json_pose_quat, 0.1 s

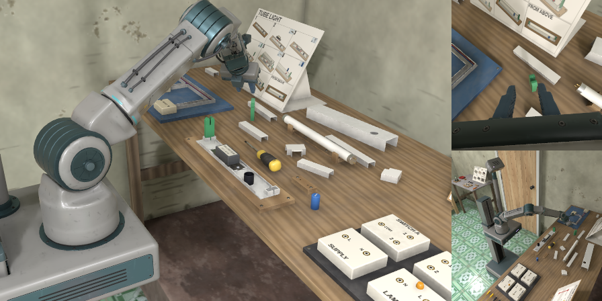R 712 431 970, 49 42 -76, 66 -75 1, 35. Base. Camera -136 -902 1528, 45 78 -44, 87 -50 1
{"arm": {"position": [0.712, 0.431, 0.970], "rotation": [0.115, -0.878, -0.332, -0.325], "gripper": 0.035}, "base": [0.000, 0.000, 0.000]}

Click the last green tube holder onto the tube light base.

{"arm": {"position": [0.748, 0.444, 0.960], "rotation": [0.151, -0.847, -0.396, -0.322]}}
